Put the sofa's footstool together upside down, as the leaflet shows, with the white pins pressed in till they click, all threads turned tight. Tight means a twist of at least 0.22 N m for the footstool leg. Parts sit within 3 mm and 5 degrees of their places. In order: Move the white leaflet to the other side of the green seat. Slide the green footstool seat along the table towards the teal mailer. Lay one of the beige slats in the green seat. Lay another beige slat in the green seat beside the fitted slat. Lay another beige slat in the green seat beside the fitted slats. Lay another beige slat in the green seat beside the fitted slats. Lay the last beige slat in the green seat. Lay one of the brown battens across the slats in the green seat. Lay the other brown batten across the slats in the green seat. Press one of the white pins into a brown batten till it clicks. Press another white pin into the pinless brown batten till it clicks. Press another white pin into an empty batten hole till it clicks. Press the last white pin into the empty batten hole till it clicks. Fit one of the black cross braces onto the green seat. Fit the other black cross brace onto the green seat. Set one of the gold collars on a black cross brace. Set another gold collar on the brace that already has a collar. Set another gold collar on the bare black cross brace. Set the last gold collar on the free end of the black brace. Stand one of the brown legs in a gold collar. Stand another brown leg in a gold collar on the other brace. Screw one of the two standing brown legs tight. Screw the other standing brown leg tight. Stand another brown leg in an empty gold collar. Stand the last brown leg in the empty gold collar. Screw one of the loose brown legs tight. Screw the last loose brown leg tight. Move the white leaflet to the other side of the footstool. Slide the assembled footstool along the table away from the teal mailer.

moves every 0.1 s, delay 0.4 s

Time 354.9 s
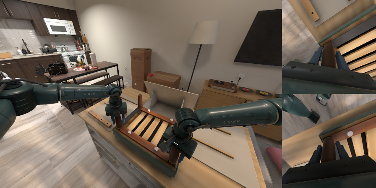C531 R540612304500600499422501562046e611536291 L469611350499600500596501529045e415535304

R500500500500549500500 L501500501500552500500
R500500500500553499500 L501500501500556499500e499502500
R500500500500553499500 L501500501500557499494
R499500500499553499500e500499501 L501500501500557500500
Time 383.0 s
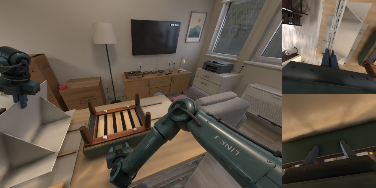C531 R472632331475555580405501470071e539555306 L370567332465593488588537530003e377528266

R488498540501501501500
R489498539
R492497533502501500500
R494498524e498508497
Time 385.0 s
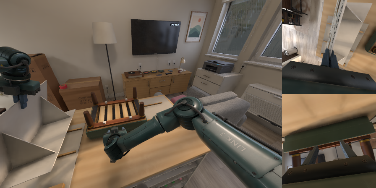C531 R468619344478554582404501473071e543551307 L370567331465593488588537530003e377528265

R537459490 L519498486501490500500
R542465494496504500500 L529498480501486500500
R546474499492507501500 L534498477500483500500e499496495
R546489505488510501500 L536499475500482500500e500490494
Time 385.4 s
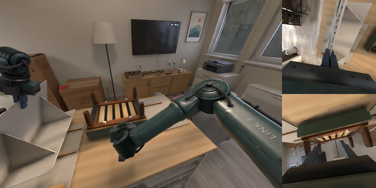C531 R481601338478554581404501473071e557536309 L370567331465593488588537530003e377528265

R543502510486512501480 L536499475500481500500e501487494
R540508512486513501500 L536499474500481500500e501487494
R538510513486513502500 L536499474500482500500e502488496
R538511512486512502500 L537499474500482500500e501493497
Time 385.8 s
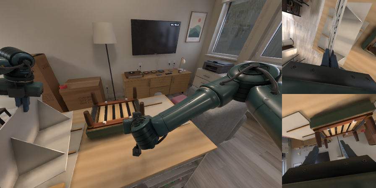C531 R498586335482559579402498479071e576524306 L381567324468593482580537547003e377528263

R538512512485512502500 L537499475500481500500e501496499
R537512512485513501500 L537499476500481500500e501496500
R537511512486513501500 L538499477500482500500e502495501
R537511512486512501500 L540499481500482500500e505492505
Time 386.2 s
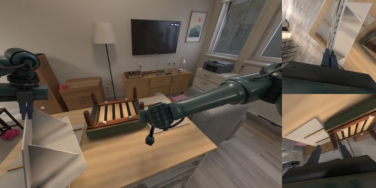C531 R516588339493573568400494497051e590524301 L396567313474593475565536567003e377523260

R537511512485512502500 L543499486500481500500e508490510
R536510511485513502500 L546499493500481500500e512486515
R536510511486513501500 L548499499500482500500e517482520
R535510511487512501500 L551499507500482500500e523480526
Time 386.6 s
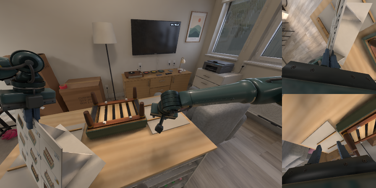C531 R531594344502586551402493517051e600526297 L412567303482593469544536583003e377521260

R533509510487511501500 L553499514500482500500e527481530
R526507508490509501500 L554500518500483500500e531483532
R517505506493506501500 L554500520500483500500e534484531
R509502503 L554500521500483500500e536486529
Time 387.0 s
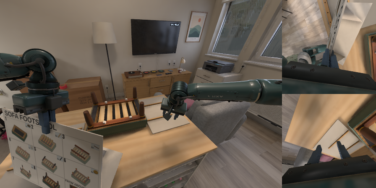C531 R547598349507595530407496536051e605529294 L430566300491594466520535592003e382515266

R503500500499501500500 L553500522500483499500e537489527
L552503522500484499500
R499500500 L547507523499485499500
L530516523496490499500
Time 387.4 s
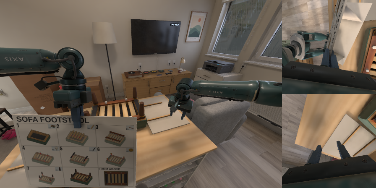C531 R558601352508599514412500548051e606531294 L452566306500594465496535593003e394508278

L511525522493495498500
L499529520492498497500
L496528517493500497500
L496525514494500498500
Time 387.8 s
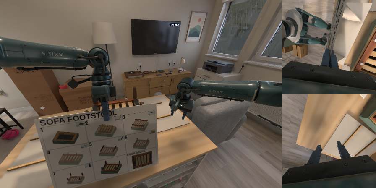C531 R559601352508599513413501549051e606531294 L473567315509593465474536590003e409505289

L497523511495500499500
L498518506
L499513502
L500506500
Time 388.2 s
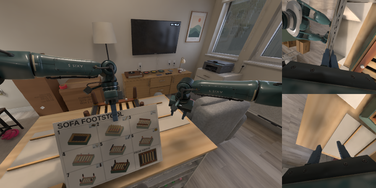C531 R559601353509599513413501549051e606531294 L475580324514588455472547584003e415516298

hold
hold
L500500500499500500540
L500500499499500500540
